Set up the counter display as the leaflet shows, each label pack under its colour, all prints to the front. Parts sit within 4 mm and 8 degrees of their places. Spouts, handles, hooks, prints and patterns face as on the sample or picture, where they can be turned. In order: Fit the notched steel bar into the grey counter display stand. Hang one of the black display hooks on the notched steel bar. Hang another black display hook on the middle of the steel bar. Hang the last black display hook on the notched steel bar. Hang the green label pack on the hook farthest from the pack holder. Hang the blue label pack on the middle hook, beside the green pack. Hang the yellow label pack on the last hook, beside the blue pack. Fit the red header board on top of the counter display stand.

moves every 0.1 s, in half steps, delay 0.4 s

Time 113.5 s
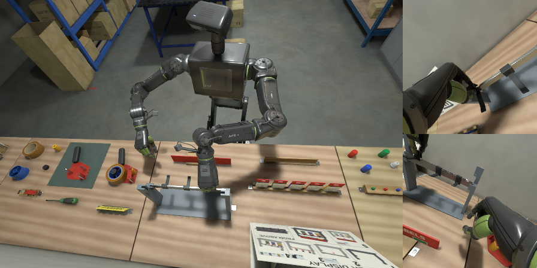C556 R411710368528591471489473404010t515529624i515564626m506543574r490540566l478539560e379701473 L482693316514599495510504599002t515465624i516441624m507455562r490457556l478459551e550664369

L503514503
L503512503
L502506504
L499502504
L500504503
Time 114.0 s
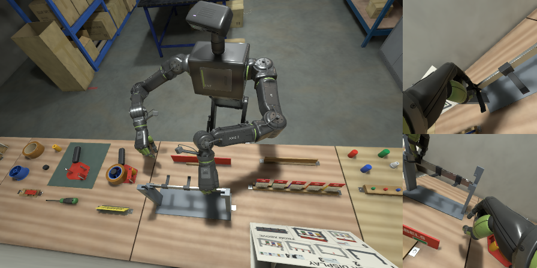C556 R411710368528591471489473404010t515529624i515564626m506543574r490540566l478539560e379701473 L482697316513599495510504599002t515465624i516441624m507455562r490457556l478459551e550666369

L503506500
hold
Lt500493498i501507498
L504498501t500498499i500502499
L504496501t500501500i500499500
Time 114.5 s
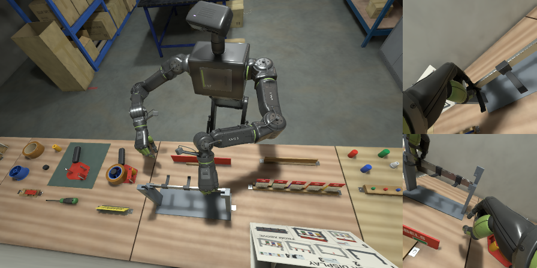C556 R411710368528591471489473404010t515529624i515564626m506543574r490540566l478539560e379701473 L481699316513599495510504599002t515465624i516441624m507455562r490457556l478459551e550667369

Lt500503500i500497500
Lt500504500i500495500
hold
Lt500504500i499498500m500501503r500502502l500501502
Li499499501m500502507r500501504l500501503
Li499499501m500502508r500503505l501503504
L502496501i500499501m499500504r500501506l501501505
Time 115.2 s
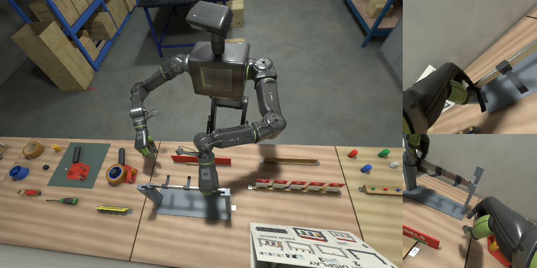C556 R411710368528591471489473404010t515529624i515564626m506543574r490540566l478539560e379701473 L482699316513599495510504599006t515468624i516438624m507455562r490457556l478459551e550668369

L502482501i500499500m499500502
L503466505m500500502r500500504l500500503
L507460529m500501503e508478499
L511464557i500501500m500499504r500500502l500500502e521482500
L531476574499500504500t501495499i501505499m500499502l500500501
